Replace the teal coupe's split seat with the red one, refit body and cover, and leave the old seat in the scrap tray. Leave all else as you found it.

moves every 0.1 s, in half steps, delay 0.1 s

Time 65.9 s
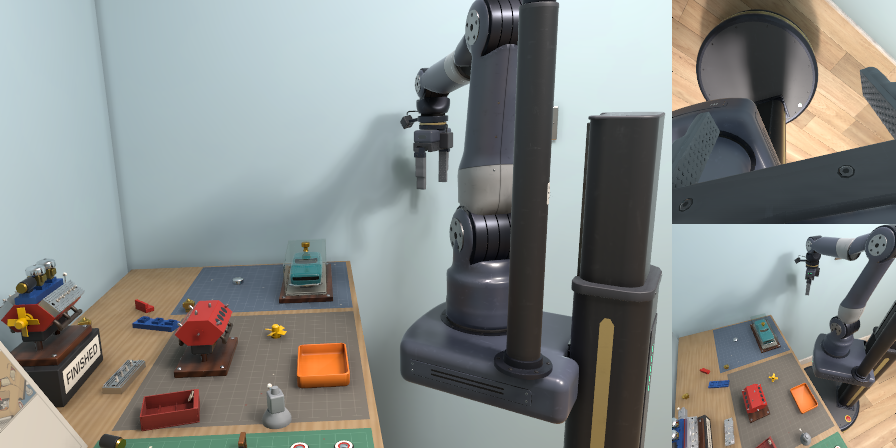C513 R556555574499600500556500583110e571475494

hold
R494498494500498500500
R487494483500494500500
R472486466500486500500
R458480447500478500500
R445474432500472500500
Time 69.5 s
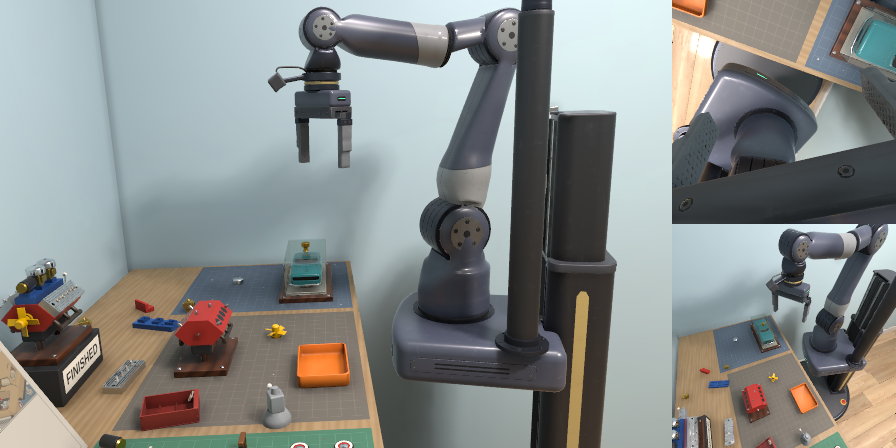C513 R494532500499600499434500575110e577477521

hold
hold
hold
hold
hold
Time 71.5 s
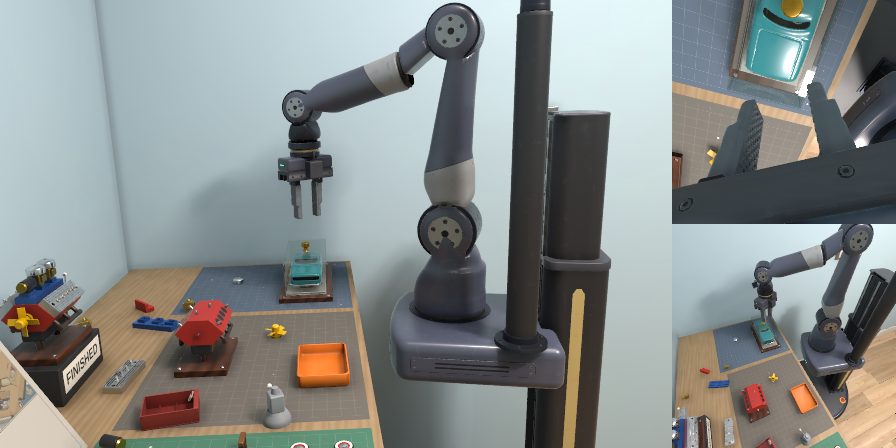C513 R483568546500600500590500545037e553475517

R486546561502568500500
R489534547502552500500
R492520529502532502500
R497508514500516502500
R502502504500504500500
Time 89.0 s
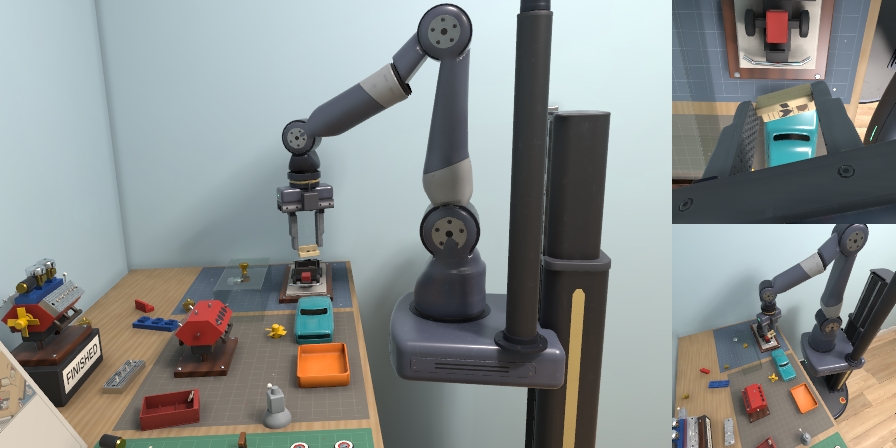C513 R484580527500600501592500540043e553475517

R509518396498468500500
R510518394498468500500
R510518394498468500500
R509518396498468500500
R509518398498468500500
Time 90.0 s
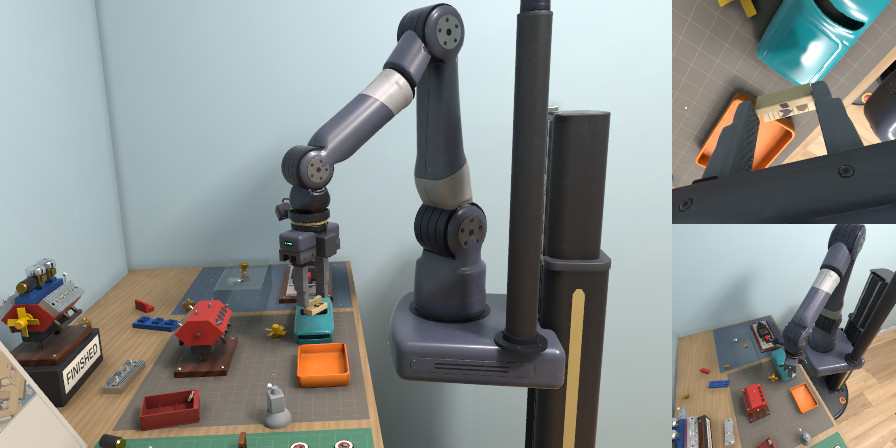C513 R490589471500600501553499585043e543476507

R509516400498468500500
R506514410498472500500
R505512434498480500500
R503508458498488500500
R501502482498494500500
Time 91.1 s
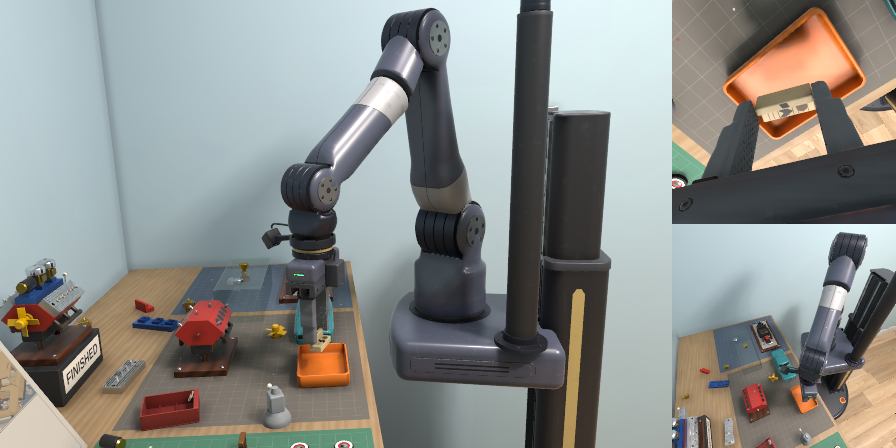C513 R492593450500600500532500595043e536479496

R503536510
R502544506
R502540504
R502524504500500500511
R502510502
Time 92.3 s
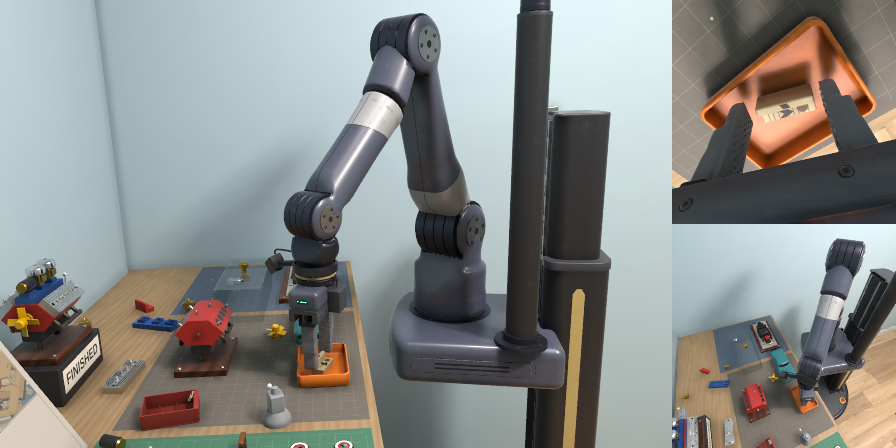C513 R492602451500600500532500595054e532481492

R493438508500496500500
R481416515500494500500
R464410530500488500500
R447420540500482500500
R430434551500476500500
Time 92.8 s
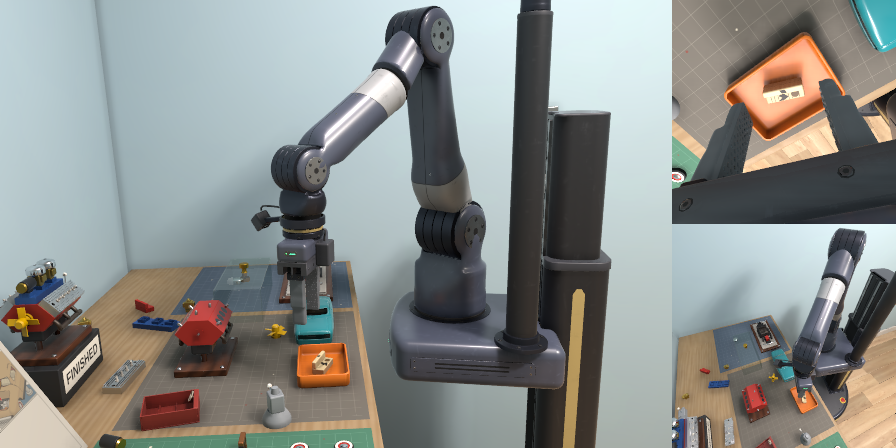C513 R484582457500600500523500597054e539477502

R422452559502472500500
R417468564502470500500
R413480566502470500500
R411488568500470500500
R411492566500468502500
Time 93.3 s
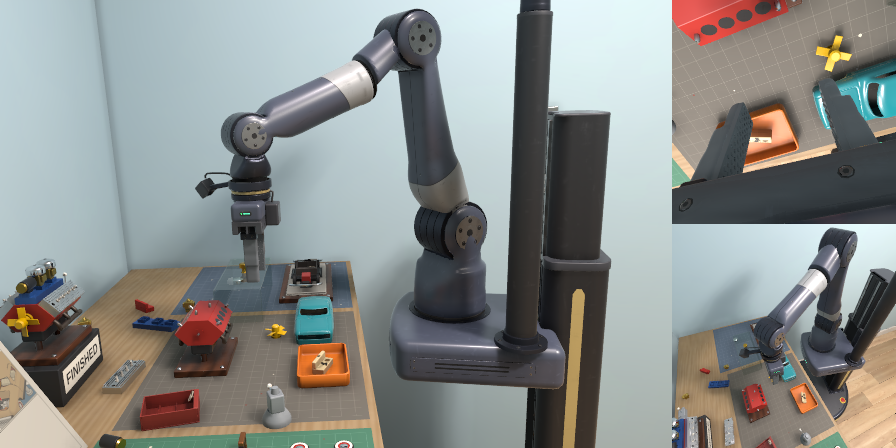C513 R462573473501600500496500600054e531479505

R411492568502468502500
R413490566502468500500
R413490566500468500500
R411492566500470502500
R413492564502470502500
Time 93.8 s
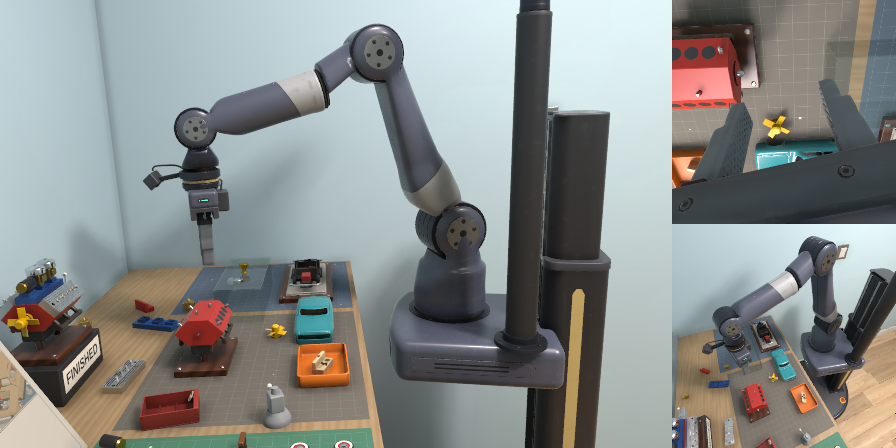C513 R437571491500600499466501594054e515485508

R415490564502468500500
R413490566500468500500
R413494566500470502500
R415504564500470502500
R417514562502470500500
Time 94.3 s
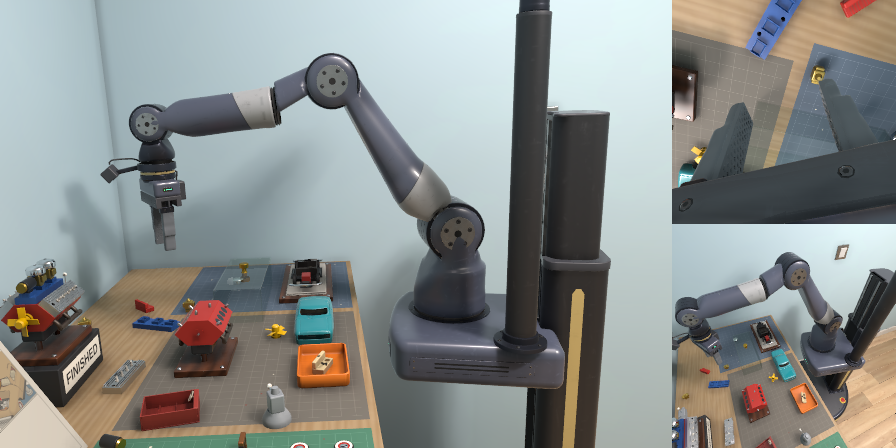C513 R412570508500600499440501580054e495498513

R420534560502472500500
R428554553500474502500
R449574538500482502500
R468582526500488502500
R485564511
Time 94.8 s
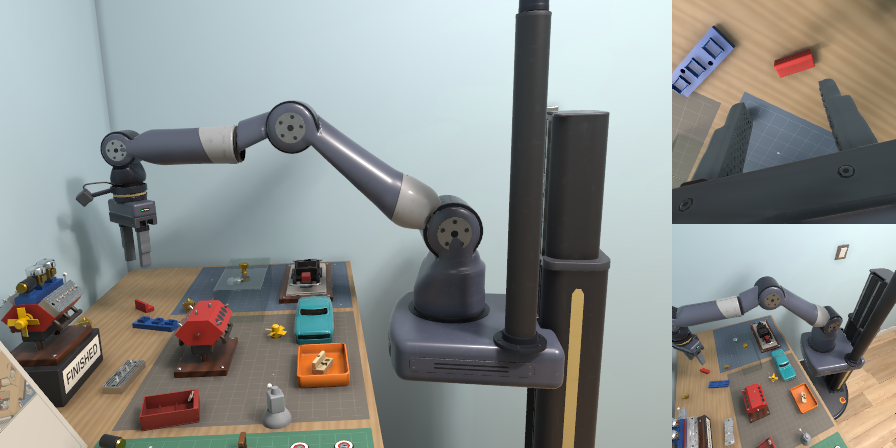C513 R395588521501600500425501566054e479517519

R496542506
R500518502
hold
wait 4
R504498500
hold
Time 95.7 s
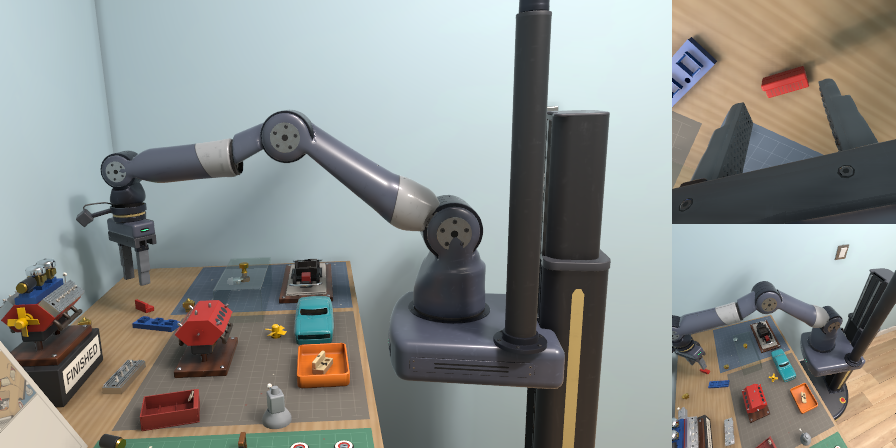C513 R394592521500600500425500566054e478519519

hold
hold
R502508500500498500500
R504522502
R504540502
R504550502
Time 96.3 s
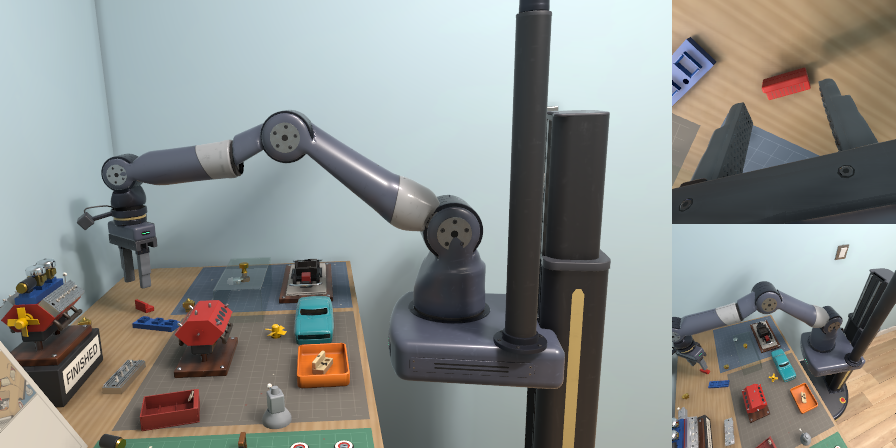C513 R395595521500600500424500565054e477520519

R504546502
R502530502
R502512500
R502502500
hold
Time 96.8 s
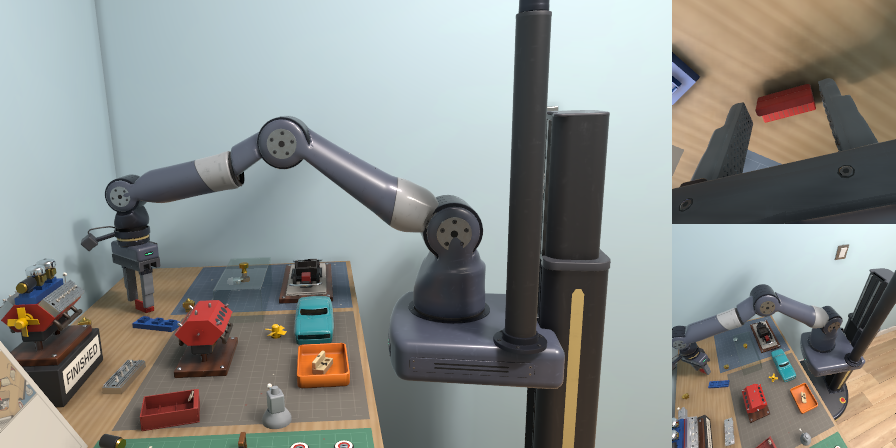C513 R395604521500600500424500565054e476522519

R502498500500500500484
hold
hold
hold
hold
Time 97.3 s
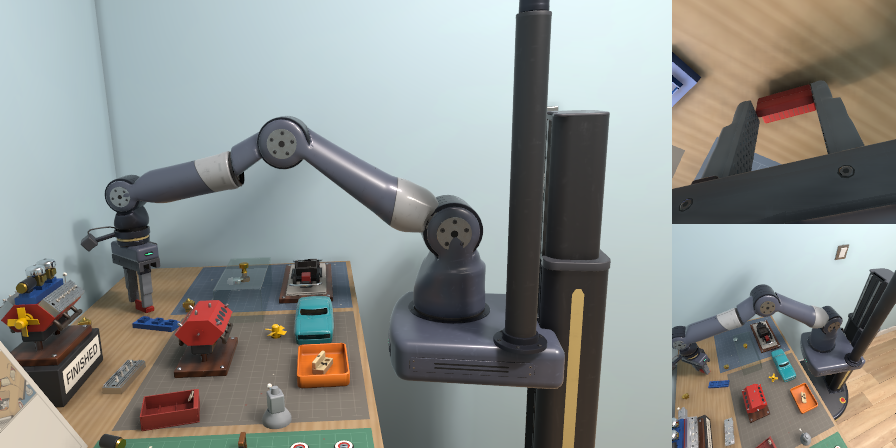C513 R395604521500600500424500565043e476522519

R502498502500500500494
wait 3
R502486500
R504468500
R508440503500504502500
R517420509500512502500
R543426521502534502500
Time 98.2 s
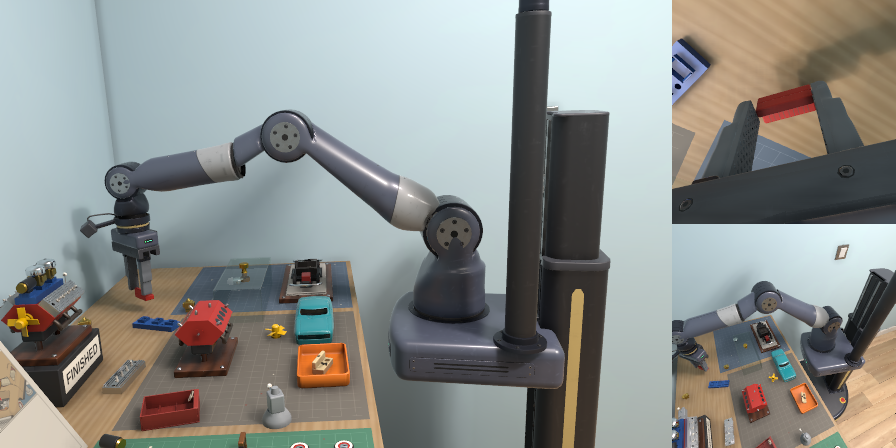C513 R396593522499600500427500568043e480516519

R568442533504554502500
R583464540504566502500
R587482544504570500500
R587492544504570500500
R591492543504572500500
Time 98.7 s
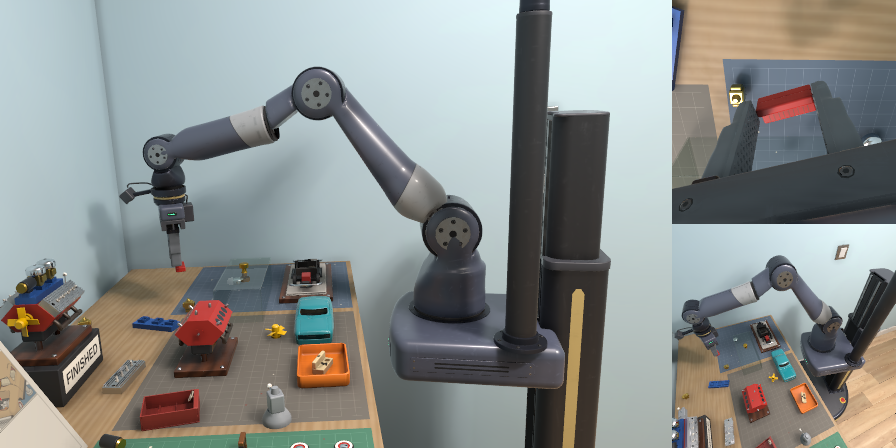C513 R417584532499600504478496598043e497496522

R591490543504572500500
R591490543504572500500
R589492542504570498500
R591492543504572498500
R591490543504572496500
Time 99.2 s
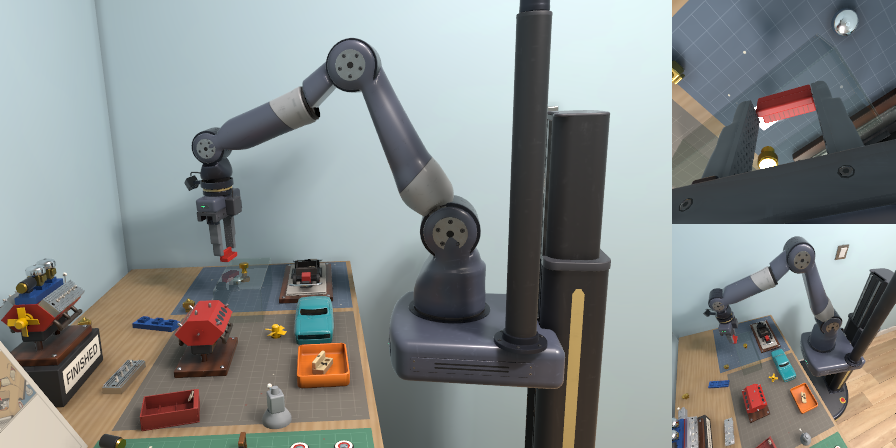C513 R442582544503600508545492589043e514485525

R589490542504572496500
R591492543504572496500
R593492541502572496500
R591492541502572496500
R589498540502570494500
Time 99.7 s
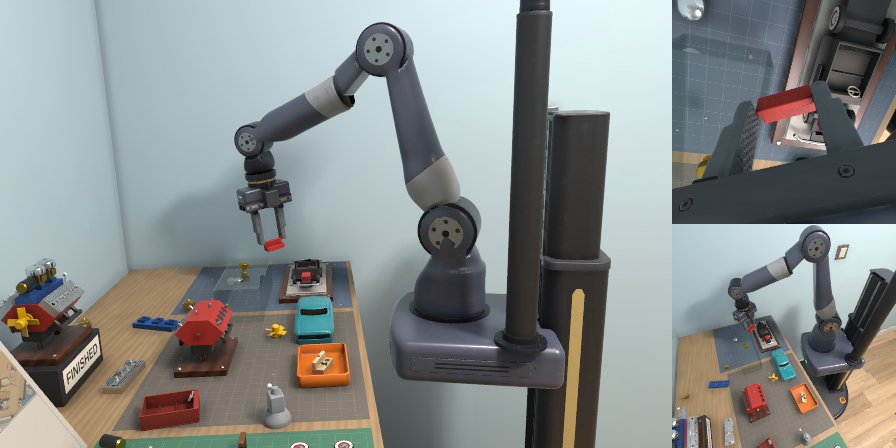C513 R467580555511599505591488540043e528480527

R578518534500562494500
R562536526500550496500
R537540517500530498500
R514534507
R502518500500502500500
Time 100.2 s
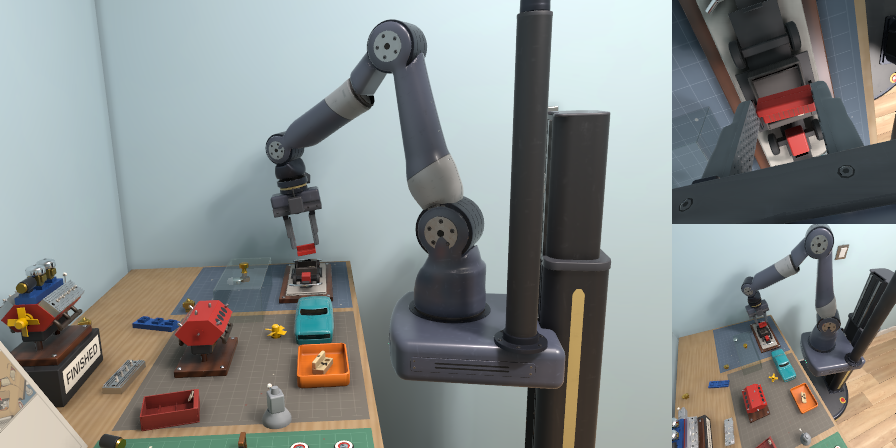C513 R480588561515599500599485504043e531479530

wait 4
R500500500
hold
hold
R500500502
hold
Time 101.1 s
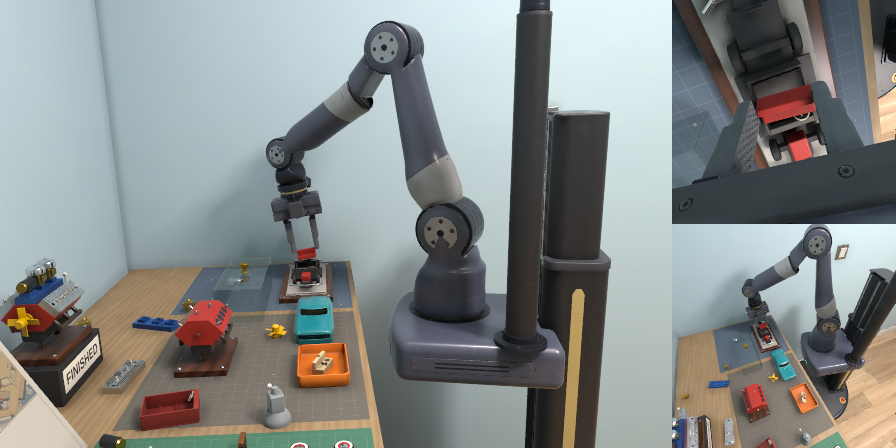C513 R480589561515599500599485503043e530479530

R500500500
R500504500
R500512500
R502516500
R502514500
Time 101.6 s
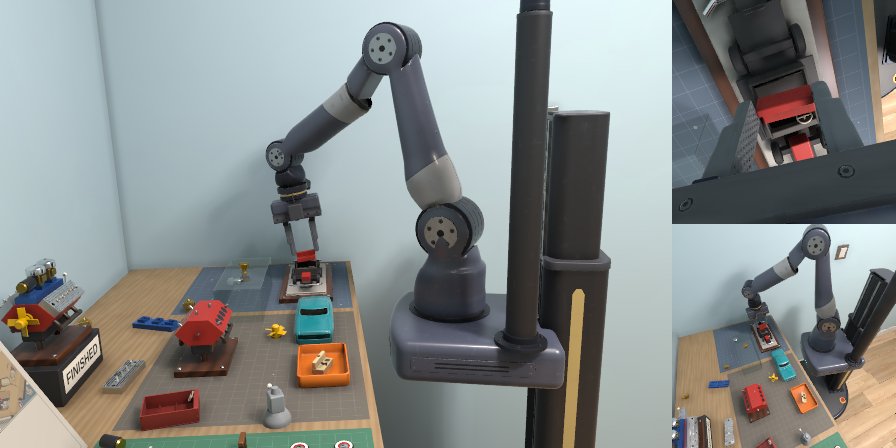C513 R480591561515599500599485503043e529480531

R498508500
R496504500
R496502500502500504500
R500504500501500512500
R500508500499500518500
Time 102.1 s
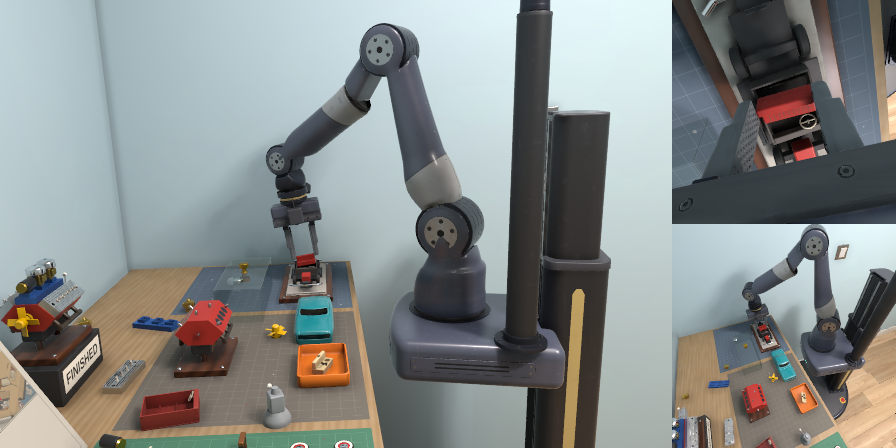C513 R480593561512599501599488503043e529480531

R502512502498500522500
R502512502501500518500
R502512500499500510500
R500508500
R500504500500500500500
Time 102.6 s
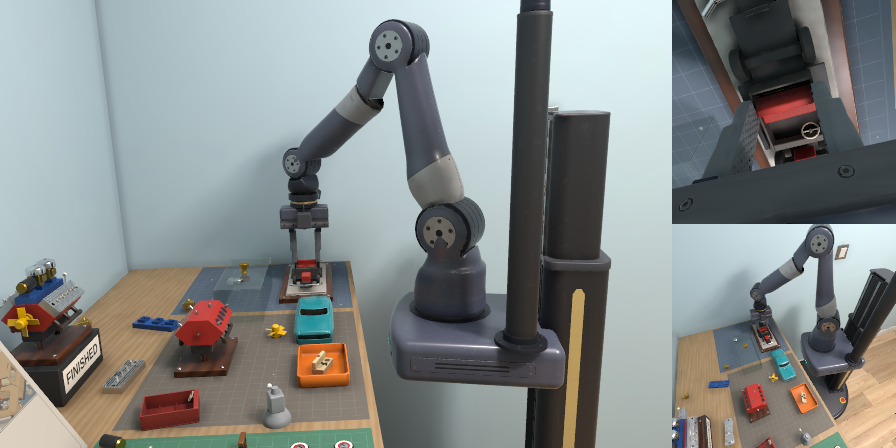C513 R480596562500600500600500503043e532479530

hold
hold
hold
R500500500500500500511
hold
hold
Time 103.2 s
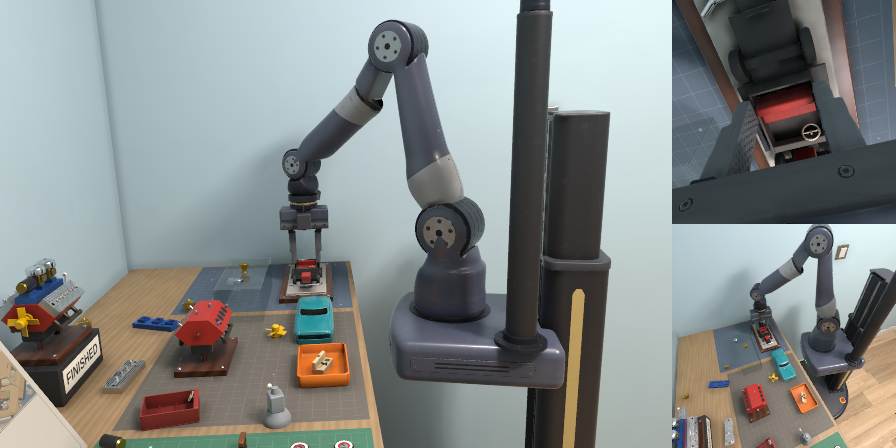C513 R480596562500600500600500503054e532479530

hold
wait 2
R502486500
R502470496500500500534
R504452478
R505444456
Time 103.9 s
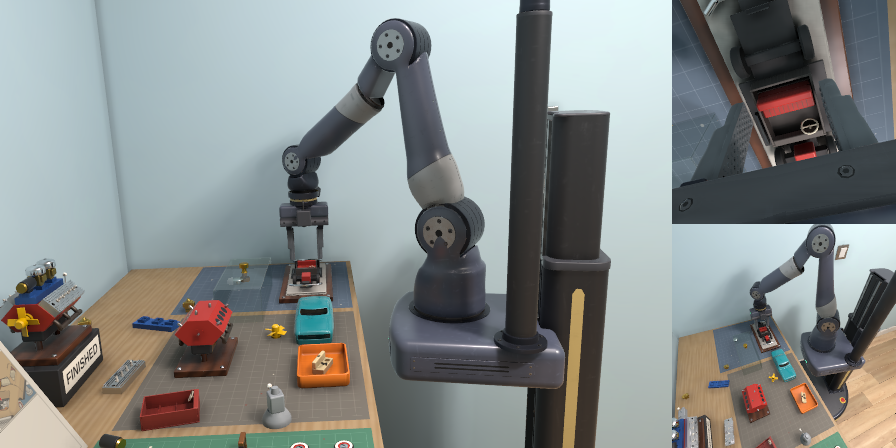C513 R480592561500600500600500503059e536478527

R509460428
R513484407
R511500399
R511504397
R513506397
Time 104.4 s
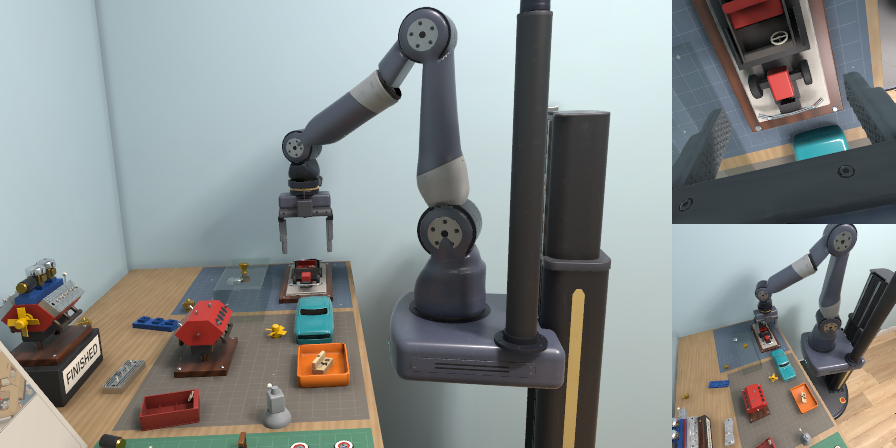C513 R483585539500600501600500503088e548475518

R514506395
R512506395498498502500
R511506399
R511506401498500500500
R510504411
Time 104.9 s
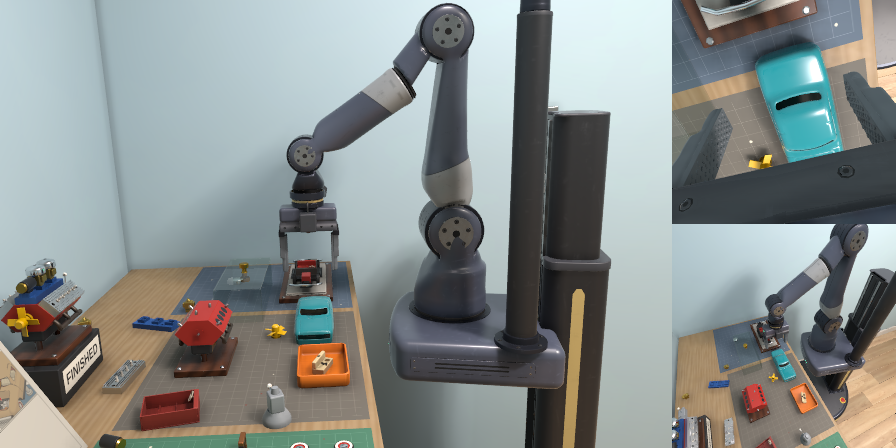C513 R487587511500600501600500504088e552475516

R507504432
R505502458
R501500482
R500500494
hold
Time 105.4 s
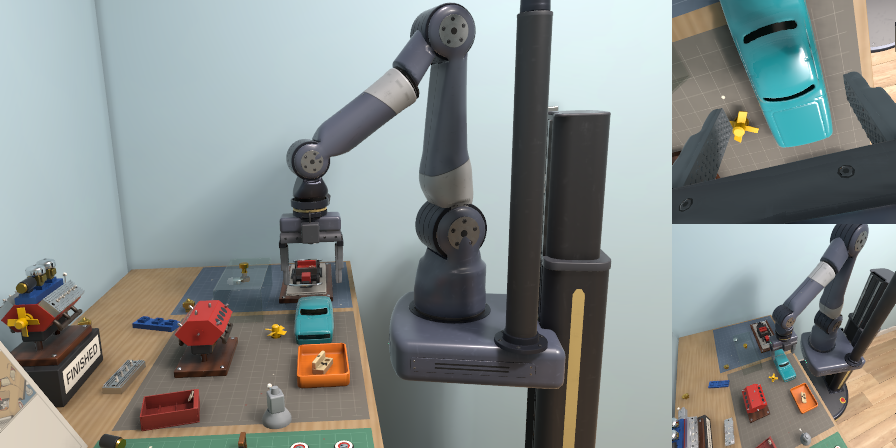C513 R488587498500600501600500504088e551475515

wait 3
R500500502
hold
R502500502
hold
hold
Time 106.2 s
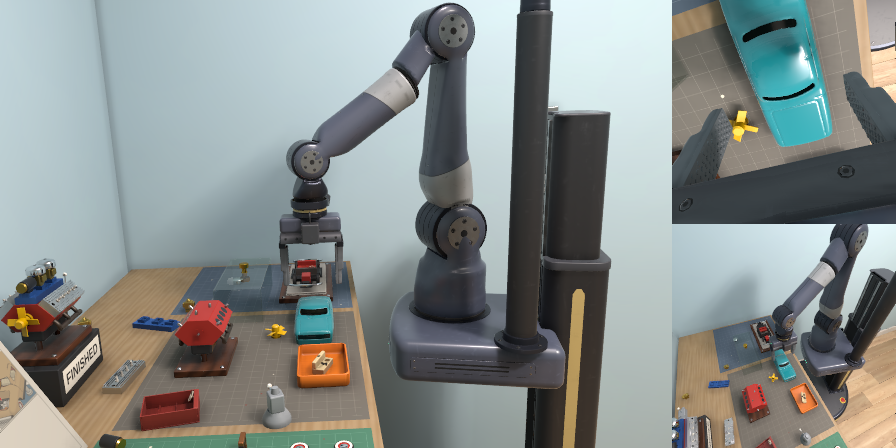C513 R488588498500600500600500504088e551475515

hold
R500508502
R500522502
R500542500
R500558500
R500566500
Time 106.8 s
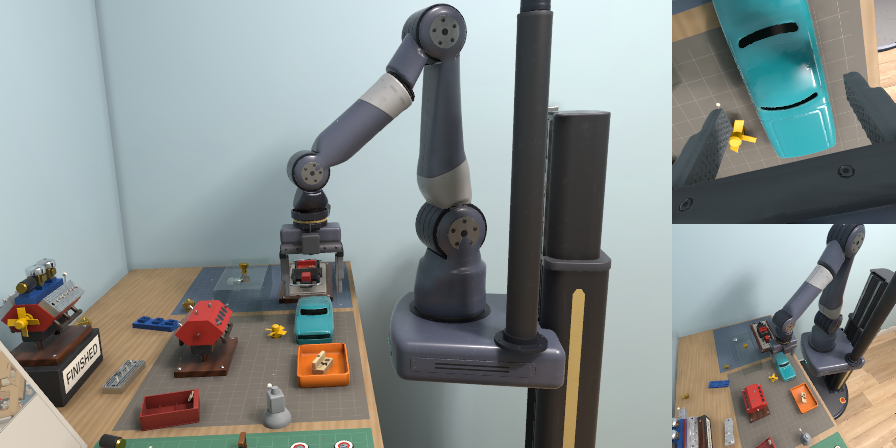C513 R488596498500600500600500504088e543476513

R500564500
R500546500
R502530502
R502512502
hold
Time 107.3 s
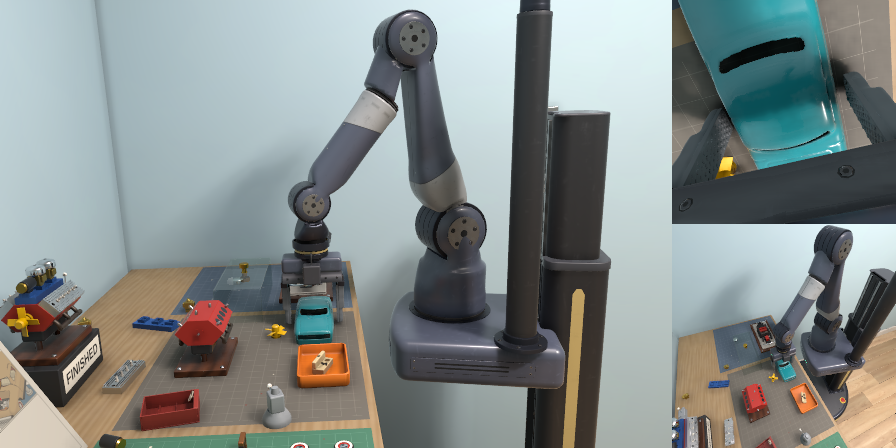C513 R488607498500600500600500504088e533478510

R500498500
R500500500500498500479
hold
hold
hold
